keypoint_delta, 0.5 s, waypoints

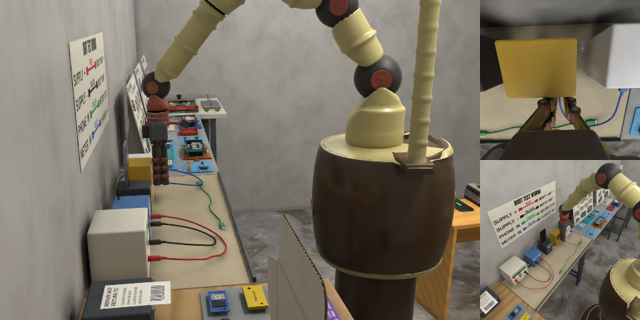R -241 479 1492, 1 100 -1, -15 1 99, 12. Base. Camera 538, 0 27 96, 100 1 0

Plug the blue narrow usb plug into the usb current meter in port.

R505502500493499512497499489 B500500500
